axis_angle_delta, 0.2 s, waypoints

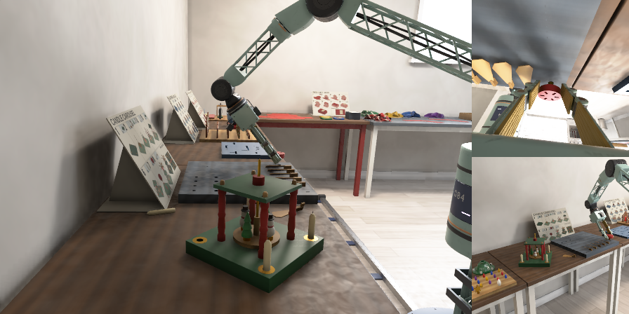R 706 -351 71, -62 -1 -78, 1 -100 1, 59. Camera 917 1035 381, -4 -97 -22, -100 3 3

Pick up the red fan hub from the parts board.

position: 2.2 0.2 0.1; rotation: -0.33 0.94 0.00 1.1; gripper: 5.7
